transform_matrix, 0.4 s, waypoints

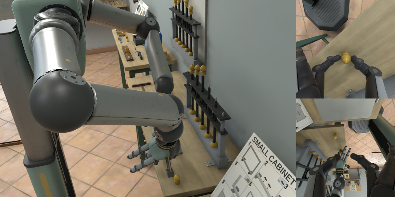R 319 -299 998, 1 51 -86, -100 1 -1, 24, tips 0 -22 145, 23 102 129, 0 20 147, -23 103 129. L 382 -29 812, 0 0 -100, 71 71 0, 25, tips 0 22 145, 23 -103 129, 0 -20 146, -23 -102 129. Base. Camera 178 -1009 1618, 14 87 -48, 98 -20 -8
right matrix: -0.005 -1.000 0.010 0.319 -0.862 0.010 0.506 -0.299 -0.507 -0.006 -0.862 0.998; gripper: 0.024; thumb: 0.000 -0.022 0.145; index: 0.023 0.102 0.129; middle: 0.000 0.020 0.147; ring: -0.023 0.103 0.129
left matrix: -0.707 0.707 0.002 0.382 0.707 0.707 0.002 -0.029 0.000 0.003 -1.000 0.812; gripper: 0.025; thumb: 0.000 0.022 0.145; index: 0.023 -0.103 0.129; middle: 0.000 -0.020 0.146; ring: -0.023 -0.102 0.129
base: 0.000 0.000 0.000

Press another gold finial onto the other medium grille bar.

right matrix: -0.005 -1.000 0.010 0.319 -0.863 0.009 0.505 -0.298 -0.505 -0.006 -0.863 0.998; thumb: 0.000 -0.023 0.145; middle: 0.000 0.019 0.146
left matrix: -0.707 0.707 0.005 0.382 0.707 0.707 0.000 -0.029 -0.003 0.004 -1.000 0.808; gripper: 0.005; thumb: 0.000 0.018 0.144; index: 0.023 -0.102 0.129; middle: 0.000 -0.016 0.146
base: 0.000 0.000 0.001
